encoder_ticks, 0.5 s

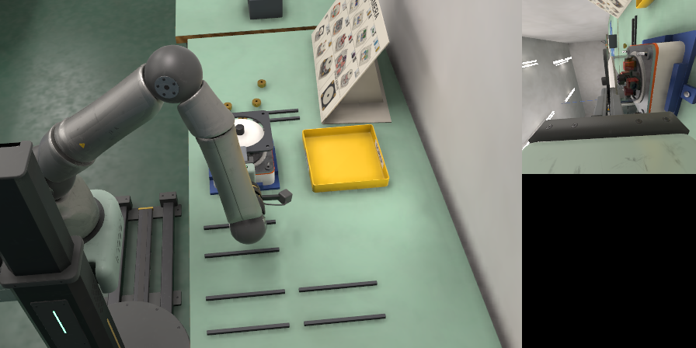R joints 92 45 -14 122 79 99 -78, 156 -403 928, 100 0 -6, -6 0 -100, 4. Torso joints 482. Base. Camera -815 -398 1912, 67 -3 -74, -8 -100 -3
3100,2560,1886,3431,2949,3178,1158,4,482,0,0,2048

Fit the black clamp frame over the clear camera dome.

3103,2586,1890,3424,2951,3176,1140,0,482,0,0,2048
